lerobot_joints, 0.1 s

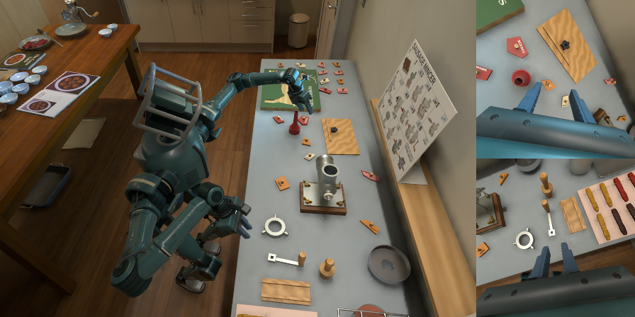R joints 119 63 -89 130 -89 87 60, 406 -214 227, 49 7 -87, 14 -99 0, 23. L joints 93 86 -72 97 -99 88 66, 454 526 189, 41 13 -90, 78 -57 27, 55. Torso joints 308. Base. Camera 597 -687 1118, -27 63 -73, 94 35 -5
{"right_j1.pos": 118.8, "right_j2.pos": 63.3, "right_j3.pos": -89.1, "right_j4.pos": 130.4, "right_j5.pos": -88.6, "right_j6.pos": 86.7, "right_j7.pos": 60.3, "right_grip.pos": 21, "left_j1.pos": 92.5, "left_j2.pos": 86.0, "left_j3.pos": -71.9, "left_j4.pos": 97.2, "left_j5.pos": -99.2, "left_j6.pos": 88.2, "left_j7.pos": 66.4, "left_grip.pos": 50, "t1.pos": 308.5, "forward.pos": 0.0, "left.pos": 0.0, "turn_left.pos": 0.0}

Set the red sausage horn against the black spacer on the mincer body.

{"right_j1.pos": 118.8, "right_j2.pos": 63.3, "right_j3.pos": -89.1, "right_j4.pos": 130.4, "right_j5.pos": -88.6, "right_j6.pos": 86.7, "right_j7.pos": 60.3, "right_grip.pos": 21, "left_j1.pos": 90.6, "left_j2.pos": 90.6, "left_j3.pos": -73.1, "left_j4.pos": 104.5, "left_j5.pos": -109.5, "left_j6.pos": 89.5, "left_j7.pos": 66.5, "left_grip.pos": 50, "t1.pos": 308.5, "forward.pos": 0.0, "left.pos": 0.0, "turn_left.pos": 0.0}
